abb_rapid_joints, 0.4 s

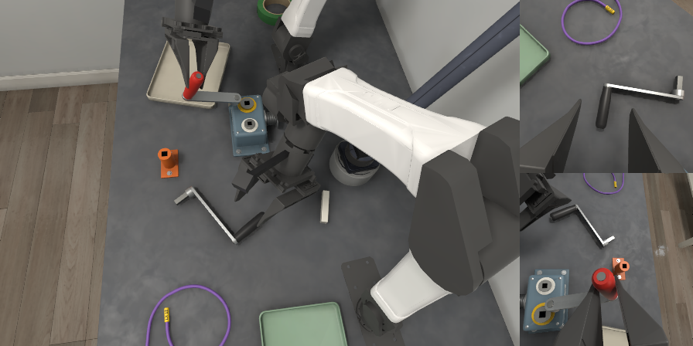R joints 9 -19 117 57 58 98, 307 -131 1024, 27 58 -77, 94 4 35, 21. L joints 73 11 106 76 120 -78, 254 86 931, 42 34 -84, 47 -88 -12, 60. Camera 289 248 1451, -12 -39 -91, -98 22 3
T_ROB_R: MoveAbsJ [9.5,-19.4,117.5,57.0,58.3,98.1], vmax, fine, tool0;
T_ROB_R: g_MoveTo 21.1;
T_ROB_L: MoveAbsJ [72.9,11.4,106.1,75.9,119.9,-77.6], vmax, fine, tool0;
T_ROB_L: g_MoveTo 60.2;

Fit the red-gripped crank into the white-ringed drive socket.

T_ROB_R: MoveAbsJ [10.5,-16.0,117.5,60.3,51.0,107.1], vmax, fine, tool0;
T_ROB_R: g_MoveTo 11.1;
